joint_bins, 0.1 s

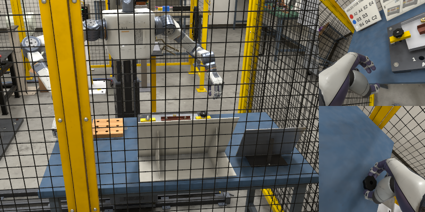R joints 63 75 -107 100 21 -29 81, 479 -438 19, 0 0 -100, 99 -14 0, 36, tips 15 20 124, 24 71 125, 6 72 125, -10 41 66, -21 39 60. L joints -34 44 25 129 38 -65 27, 373 412 121, 1 -7 -100, -98 -21 0, 35, tips 15 -22 124, 24 -72 125, 6 -72 125, -10 -40 66, -22 -39 59. Torso joints 799. Base. Camera 2068 -431 910, -87 27 -42, 29 96 0

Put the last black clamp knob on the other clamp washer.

128 128 128 128 128 128 128 49 129 134 126 127 124 127 128 125 127 128 128 128 128 128 128 128 128 128 128 128 128 128 92 128 128 128 128 128 128 128 128 128 128 128 128 128 128 128 128 128 128 128
